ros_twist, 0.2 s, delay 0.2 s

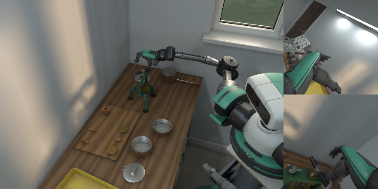R 204 -760 264, 15 -40 -90, 37 -83 43, 54, tips 16 15 124, 24 84 125, 7 85 125, -10 41 66, -22 39 60. L 568 103 539, 29 -96 -4, -95 -28 -15, 96, tips 15 12 123, 21 -106 124, 4 -106 125, -13 -107 122, -28 -104 102. Base. Camera 833 303 1068, -39 -66 -64, -86 51 0

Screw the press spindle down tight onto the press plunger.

right_twist: {linear: {x: 0.067, y: 0.055, z: -0.010}, angular: {x: 0.12, y: 0.06, z: 0.07}}
right_gripper: {position: 0.062}
right_thumb: {thumb_x: -0.001, thumb_y: -0.012, thumb_z: 0.001}
right_index: {index_x: 0.000, index_y: 0.000, index_z: 0.000}
right_middle: {middle_x: 0.000, middle_y: 0.000, middle_z: 0.000}
right_ring: {ring_x: 0.000, ring_y: 0.000, ring_z: 0.000}
right_little: {little_x: 0.000, little_y: 0.000, little_z: 0.000}
left_twist: {linear: {x: 0.000, y: 0.000, z: 0.000}, angular: {x: 0.00, y: 0.00, z: 0.00}}
left_gripper: {position: 0.096}
left_thumb: {thumb_x: 0.000, thumb_y: 0.000, thumb_z: 0.000}
left_index: {index_x: 0.000, index_y: 0.000, index_z: 0.000}
left_middle: {middle_x: 0.000, middle_y: 0.000, middle_z: 0.000}
left_ring: {ring_x: 0.000, ring_y: 0.000, ring_z: 0.000}
left_little: {little_x: 0.000, little_y: 0.000, little_z: 0.000}
cmd_vel: {linear: {x: 0.000, y: 0.000}, angular: {z: 0.00}}
